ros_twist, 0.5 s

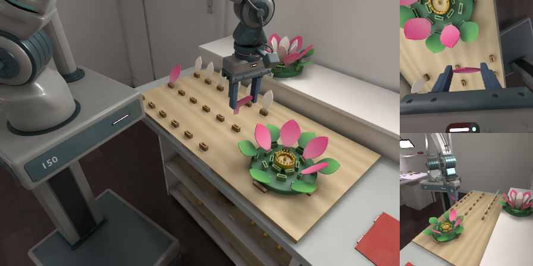R 421 338 181, -1 -1 -100, -43 -90 1, 53. Base. Camera 689 -186 549, -48 61 -63, 79 61 -2

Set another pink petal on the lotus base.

twist: {linear: {x: 0.213, y: -0.108, z: -0.014}, angular: {x: -0.01, y: -0.02, z: -1.01}}
gripper: {position: 0.051}
cmd_vel: {linear: {x: 0.000, y: 0.000}, angular: {z: 0.000}}
